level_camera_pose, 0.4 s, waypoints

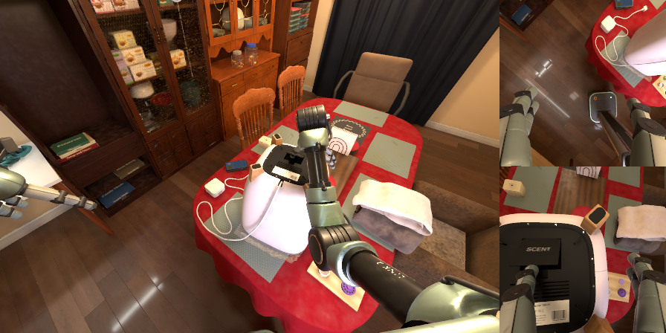R 233 486 519, 30 90 32, 88 -14 -45, 126, tips 0 -76 146, 12 74 147, -12 74 147. L -406 339 219, 4 97 25, 100 -5 3, 126, tips 0 75 145, 12 -74 147, -12 -74 147. Base. Camera 930, 0 71 70, 100 0 0
R558621380530590532588486455126t500500500i500500500m500500500 L399585305504597525600495503126t500500500i500500500m500500500 B500500500

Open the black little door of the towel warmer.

R563617388531590531588486454126t500501500 L399585306504597525600495503126
